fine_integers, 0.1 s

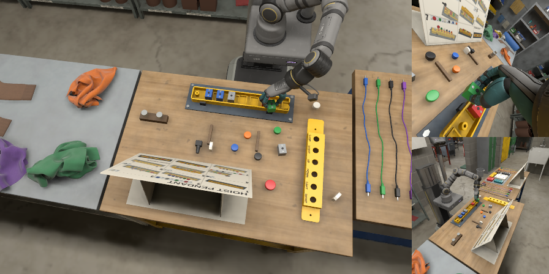R 514 24 110, 7 -2 -100, 20 -98 4, 20, tips 13 23 104, 20 55 105, 6 56 105. Base. Camera 1037 -61 1035, -37 -12 -92, -16 98 -7
51395,2432,11044,30945,3198,1063,2037,1326,2264,10429,2032,5547,10511,606,5574,10496,0,0,0

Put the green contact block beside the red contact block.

47064,-2668,9933,30696,217,1707,571,1580,4573,9621,1848,4312,10114,514,4436,10075,-13,1,1
